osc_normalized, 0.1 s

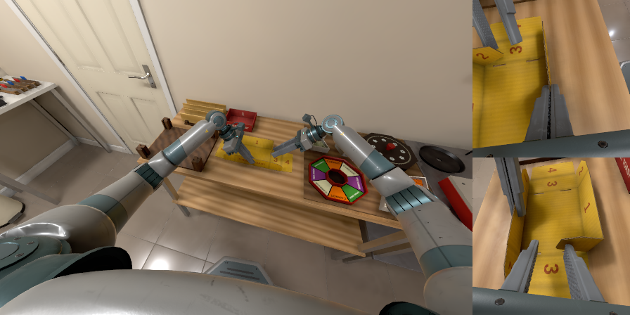R 658 -100 50, -4 73 -68, 94 -20 -27, 40. L 599 10 36, -7 -61 -79, -99 11 0, 1. Base. Camera 131 11 625, 62 10 -77, 15 -99 0

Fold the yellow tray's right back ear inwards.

[0.046, 0.061, -0.017, 0.004, 0.032, -0.067, 0.37, 0.000, 0.000, 0.000, 0.000, 0.000, 0.000, 1.00, 0.000, 0.000, 0.000]
